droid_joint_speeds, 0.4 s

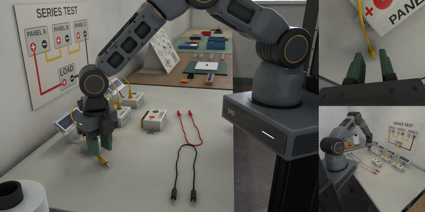R joints 4 54 80 -1 46 -120, 597 -40 47, -1 -1 -100, -90 -44 1, 30. Torso joints 527. Base. Camera 677 650 427, -32 -88 -36, -94 35 -1

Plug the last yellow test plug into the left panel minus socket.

[-0.02, 0.13, -0.03, -0.05, -0.13, 0.00, 0.68, 0.000, 0.000, 0.000, 0.000]
